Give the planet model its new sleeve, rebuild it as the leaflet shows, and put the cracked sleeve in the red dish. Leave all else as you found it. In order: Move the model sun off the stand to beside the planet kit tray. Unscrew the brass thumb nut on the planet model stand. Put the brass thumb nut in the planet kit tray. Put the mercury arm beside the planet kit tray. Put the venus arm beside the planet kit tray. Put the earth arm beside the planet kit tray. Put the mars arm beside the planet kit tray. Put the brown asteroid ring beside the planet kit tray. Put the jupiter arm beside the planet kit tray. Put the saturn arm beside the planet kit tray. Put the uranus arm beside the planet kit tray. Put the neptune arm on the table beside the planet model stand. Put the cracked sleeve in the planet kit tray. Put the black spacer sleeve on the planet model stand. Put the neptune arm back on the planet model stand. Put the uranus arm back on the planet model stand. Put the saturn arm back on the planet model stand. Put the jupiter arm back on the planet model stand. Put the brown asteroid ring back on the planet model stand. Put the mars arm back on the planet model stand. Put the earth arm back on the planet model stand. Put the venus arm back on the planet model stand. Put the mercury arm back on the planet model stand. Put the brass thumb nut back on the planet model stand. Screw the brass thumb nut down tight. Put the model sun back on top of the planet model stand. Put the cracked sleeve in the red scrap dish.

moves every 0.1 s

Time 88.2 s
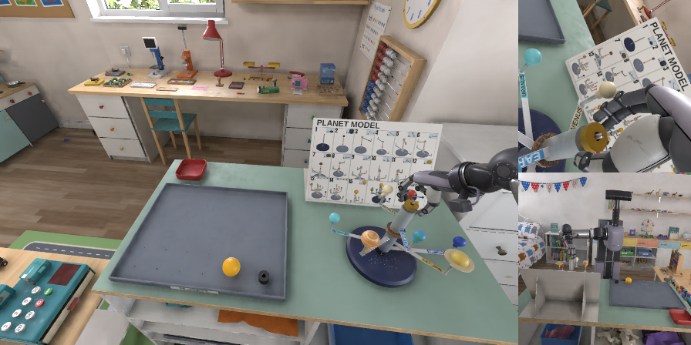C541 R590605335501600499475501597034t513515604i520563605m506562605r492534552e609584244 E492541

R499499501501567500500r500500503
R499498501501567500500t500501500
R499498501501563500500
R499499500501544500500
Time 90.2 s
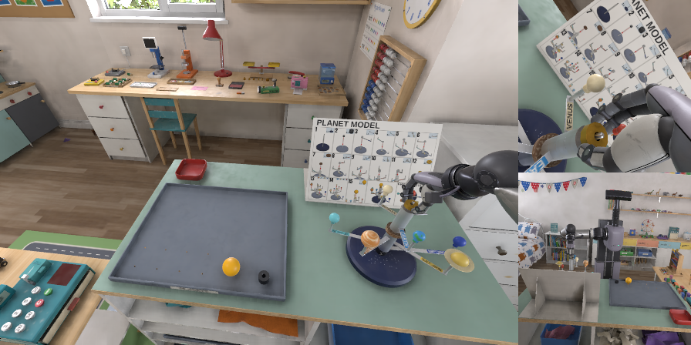C541 R590605335500600498487501599021t515523604i520557605m505557605r492534552e609584243 E492541

R499498500501434500500t499518494r500500498
R499498501501434501500m500490497r500500498
R499498500501434501500
R498498500501438501500r500500498
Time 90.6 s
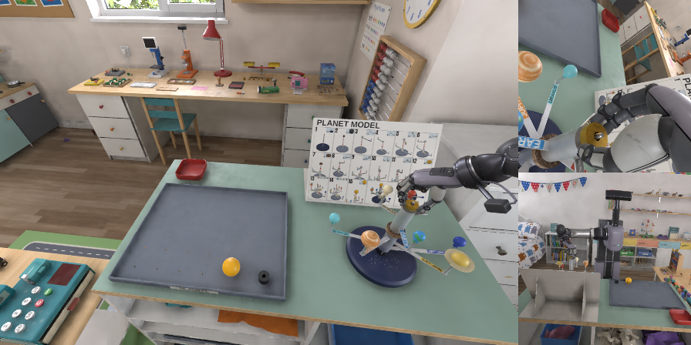C541 R591605335500600499419501558021t514523604i521556605m505556605r492534550e608579252 E492541

R498498500501457500500
R498498500501478500500e494496518
Rt498518494r500501498
hold
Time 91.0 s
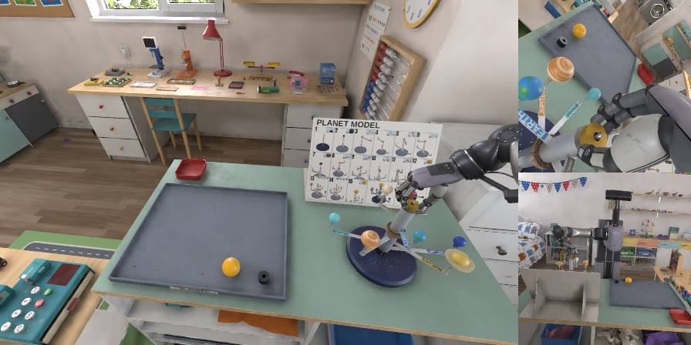C541 R590605335499600500403499523021t514522604i521556605m505556605r492534549e605576261 E492541

hold
hold
R498499500500501500500t499514496i498494498m500493497r500501500
R498499500500506500500t500505499i499498499m500498499
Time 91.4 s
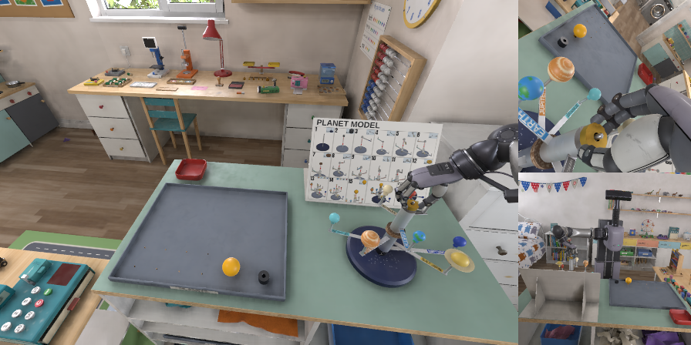C541 R590605335500600500403500524021t514522604i520556605m505556605r492535547e605576261 E492541

R498499500500525499500t500499500i500501500m500501500r500499500
R499499500499546499500t500498500i501502500m500502500r500499500
R499499500500560500500t500498500i501503500m500504500
R499499499500565500500t501497500i500504500m500504500
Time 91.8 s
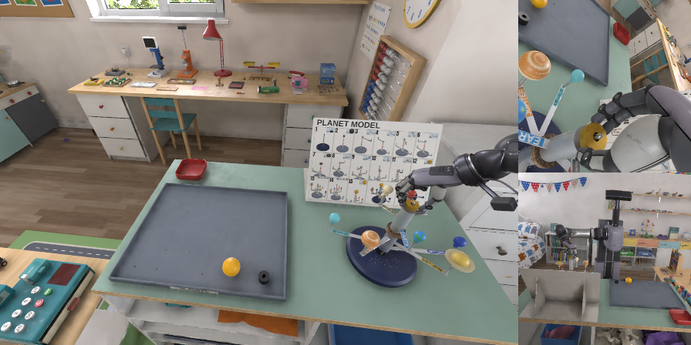C541 R591605335501600499424501564026t514519604i521558605m505558605r492534547e608580251 E492541

R499499499501566500500m500504500
R498498500501567500500t500497500r500500503
R498499501501567500500t499499500i500501500r500499505
R498499501501567500500i500501500
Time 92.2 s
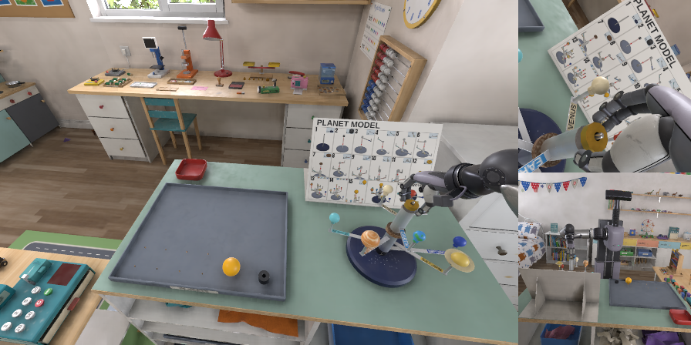C541 R590605335500600498495502600033t514516604i521561605m505562605r492534550e609583243 E492541

R499499501501567500500t499500500m501500500r500500505
R499498501501563500500i499501500
R500498501501544499500r500500503
R500499500501522499500
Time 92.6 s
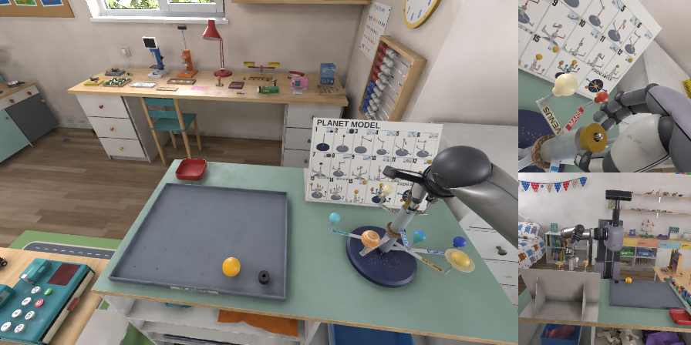C541 R590605335500600500564500577033t513516604i520562605m506562605r492534554e608580251 E492541

Rr500500501
hold
hold
R498500500499499500500t500504500i500497500m500496500
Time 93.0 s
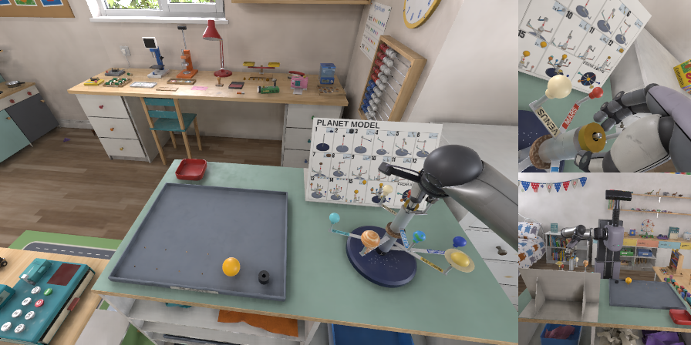C541 R591605335500600500569500573033t513516604i520562605m506562605r492534555e608579251 E492541

R498500500499498500500t500505500i500496500m500495500
R499499500500498500500m500495500
R499499500500497500500t499504500i500496500m500495500
R499499500500497500500t499499500i500496500m499500500
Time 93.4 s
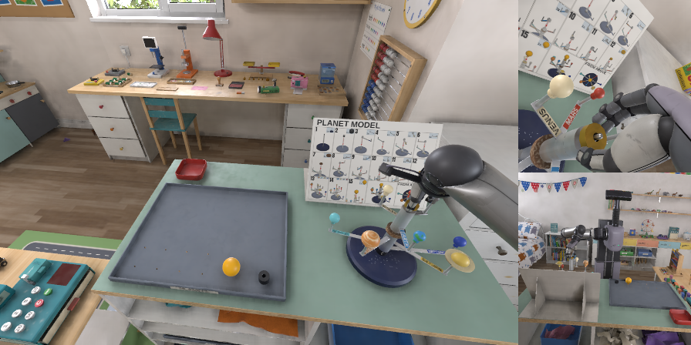C541 R591605335500600500567500574025t513520605i520558605m506558605r492534555e608579251 E492541

R499499500500494500500m500501500
R499499499500480500500t500502499i500501500m500498499
R499499499500463500500t500510498i500498499m500494498r500500499
R499498499500451500500t501516496i499495498m500491497r500500497
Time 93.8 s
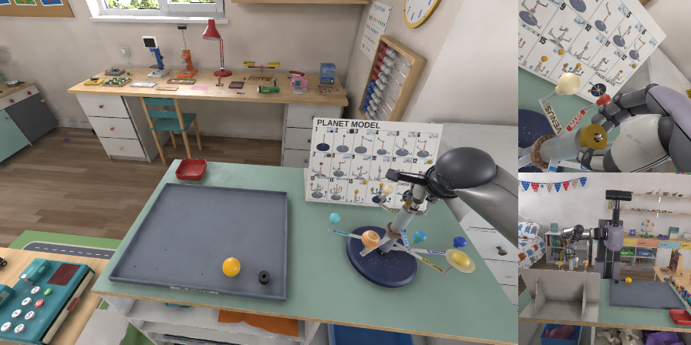C541 R590605335500600499549501587024t513521604i520558605m505558605r492534555e609581247 E492541

R499498499501448500500t501515496i499493498
R499497500501447501500t500516496i499492498m500491497
R499497500501447501500t500517495i499491498m499490497r500500498
R499497500501446501500t500518495r500500498
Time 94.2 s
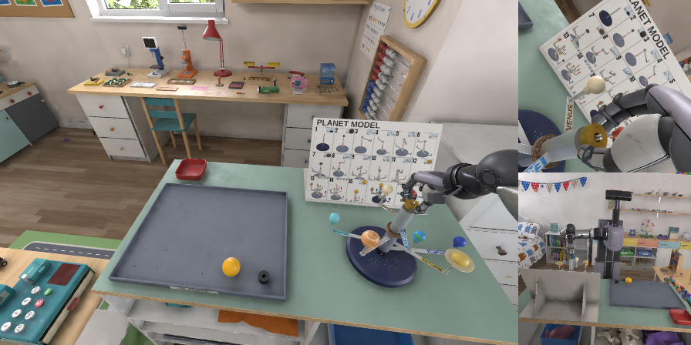C541 R590605335500600499485501599022t513522604i520556605m505557605r492534552e609584243 E492541

R499498500501449500500m499490496r500500498
R499498501501465500500r500500498
R499498500501482500500
R499498500t500519494r500500498
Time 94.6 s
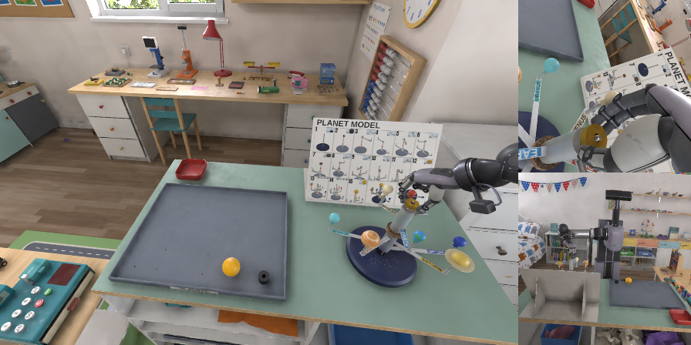C541 R590604335499600500442500581021t513522604i519556605m505556605r492534550e609582247 E492541

hold
Rt500513496i500495499m501493498r500501498
R499498500
R499487500
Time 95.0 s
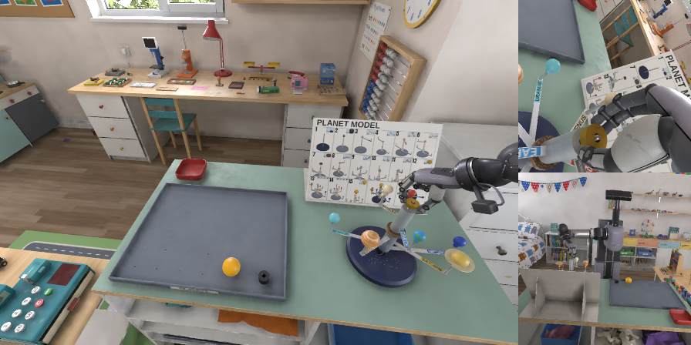C541 R590604335499600500441500581022t513522604i520556605m506557605r492534548e609582247 E492541

R497475500r500501499
R485472500499501499500
R470480499499503499500
R453499499500504500500
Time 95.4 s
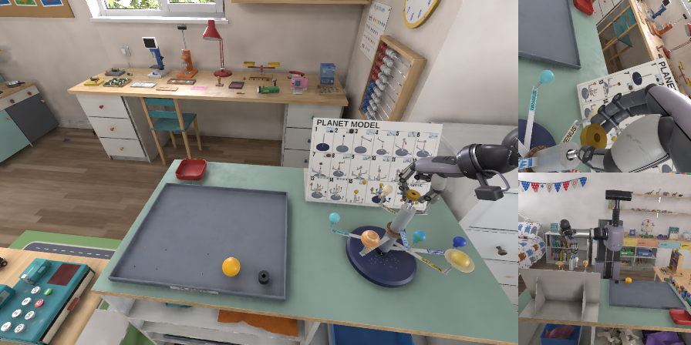C541 R586596335500600499442500582022t513522604i520556605m506557606r492535547e608580249 E492541

R442518499500504500500
R436531499500504500500t501515496i499494498m499491497r500501500
R434535499500505500500t501517495i499493498m499490496
R434535499500505501500t501519495i498492498
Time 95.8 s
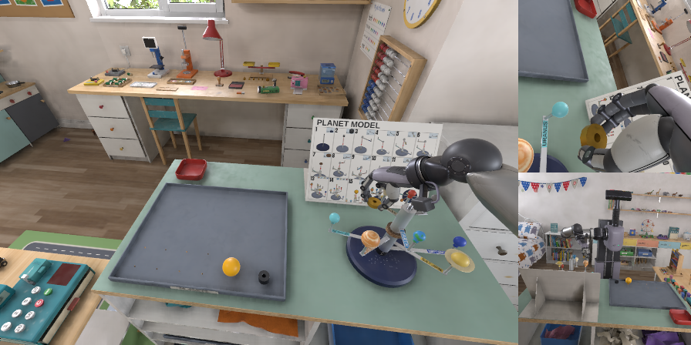C541 R565605335501600499447501585022t513522604i520556605m505557606r492536547e608580251 E492541

R434535498500505501500t501519494
R434536498500504500500
R434536498500504500500e488493535
R434535498501505500500e482496542
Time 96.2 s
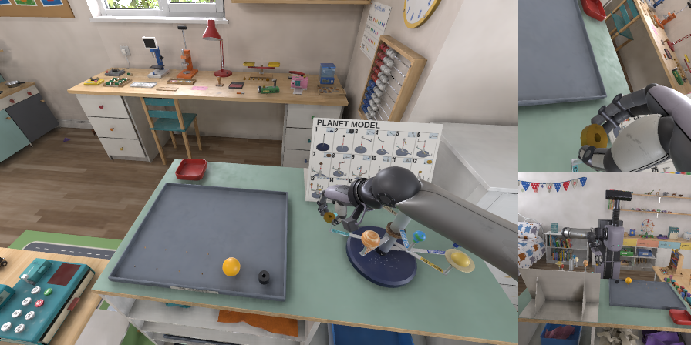C541 R541618334501600499452501588021t513522604i519556605m505557605r492536547e605577261 E492541

R434535499501505501500e477497546
R434535499501505501500
R436536499500505501500
R445540498
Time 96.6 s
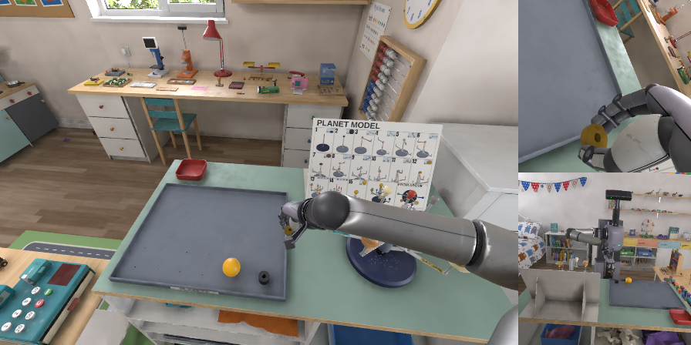C541 R518631334500600499457501590021t513522604i519556605m505557605r492536547e595576278 E492541

R456545499500503500500
R473550499
R486550499501502500500
R495542499e492521507
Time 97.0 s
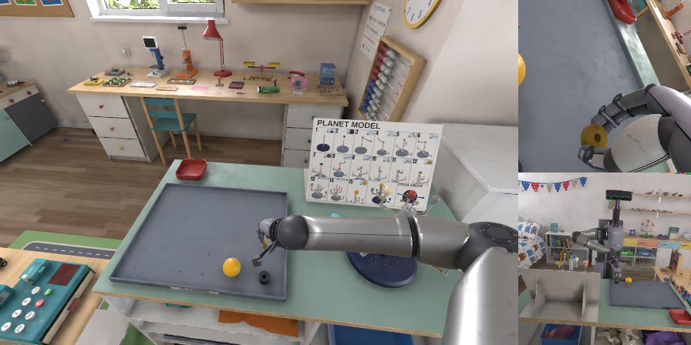C541 R506649333500600499460501592021t513522604i519556605m505557605r492536547e584581289 E492541

R498531499e496518503
R499520499t501515496i500493498
R500514499t500512497i500495498m500492497
R500508499
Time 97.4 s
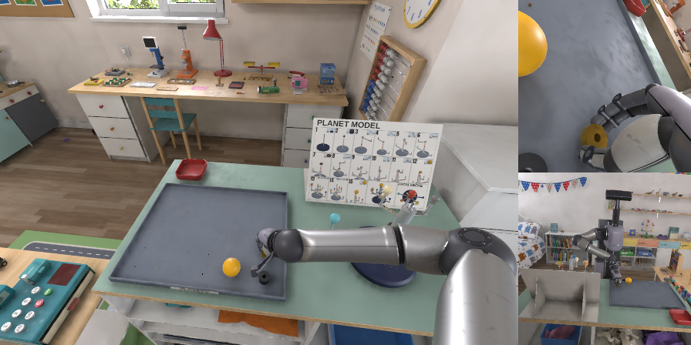C541 R506658333500600500460500592022t513522604i520556605m505557605r492536547e583586290 E492541

hold
hold
hold
hold
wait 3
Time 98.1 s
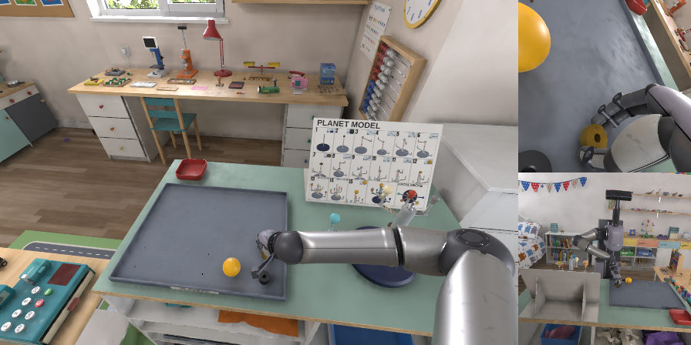C541 R506659333500600500460500592022t512522604i520556604m506557605r492536547e583587290 E492541

Rt501510498i499497500m500494498
Rt500503499i500499500m500498499
R500499499t500499500i500501500m500501500
Rt500498500i500502500m500502500
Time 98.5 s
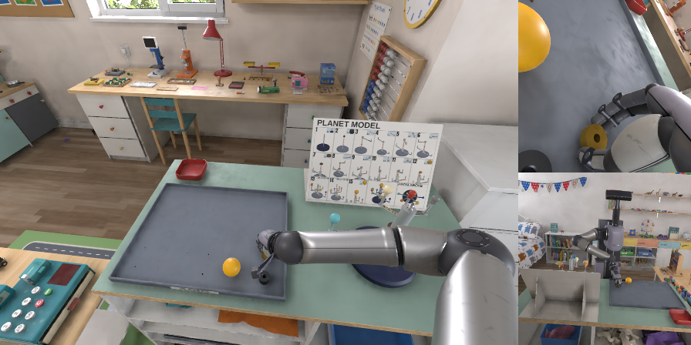C541 R506659333500600500460500592025t512520604i520557605m506558605r492536547e583587290 E492541

Rt500497500i500503500m500503500
Rt500496500i500504500m500504500
R499499500t500493500i500507500m500507500r500499504
Rt500495500m500505500
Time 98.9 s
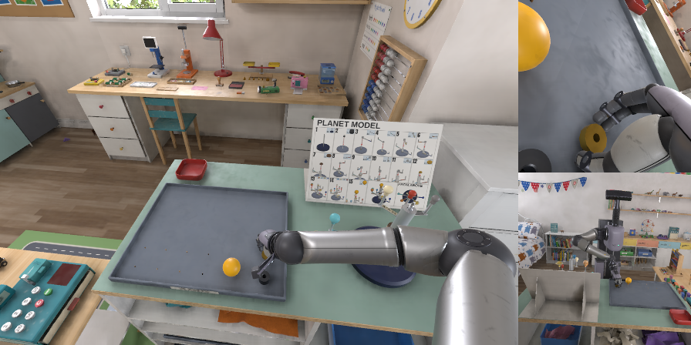C541 R506659333500600500460500592035t512515605i520562605m506563606r492536549e583586290 E492541

Rr500499504
Rr500499504
R499497499r500499504
R499485499r500499504
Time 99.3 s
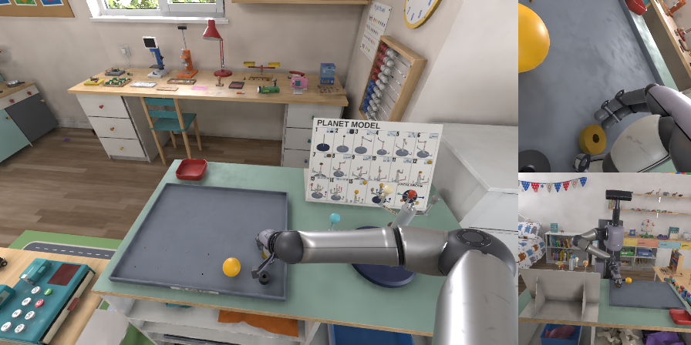C541 R506658333500600500460500592039t512513604i520565605m506565605r492534554e583586290 E492541

R500471499
R502456500
R507448500500499500500
R520446500500498500500
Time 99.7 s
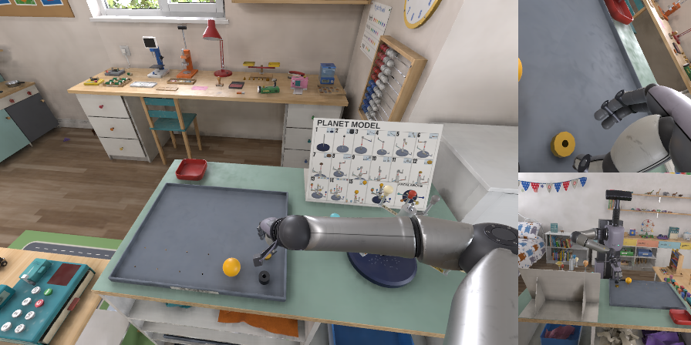C541 R508643333500600500460500592039t512513604i520565605m506565605r492534555e586580288 E492541

R535449499500497500500e531485467
R549455499499496500500e536492457
R557460500499495500500e538500450
R561464501500494500500
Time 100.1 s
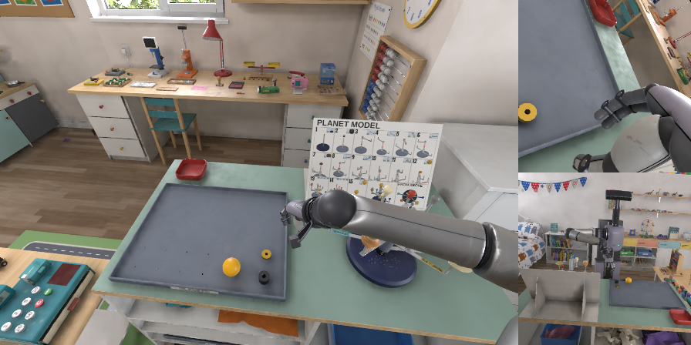C541 R526627333499600500455500589039t512513604i520565605m506565605r492534556e598576274 E492541

R562465501500494500500
R563465500500494499500
R562465500500494499500
R563465500500494499500
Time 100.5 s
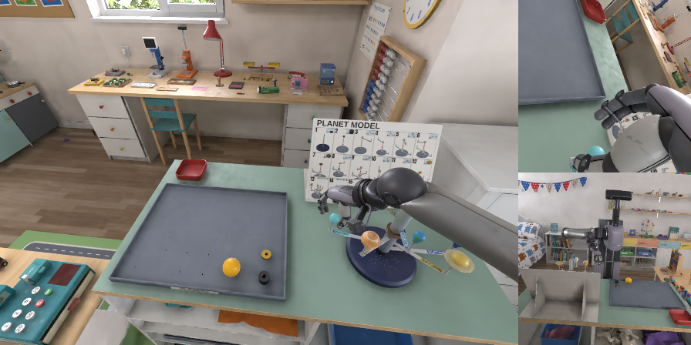C541 R549615334500600500449500586039t512513604i520565605m506565605r492534556e606578257 E492541

R563465501500494500500
R563465501500494500500
R562465501500494500500
R562466501500494499500
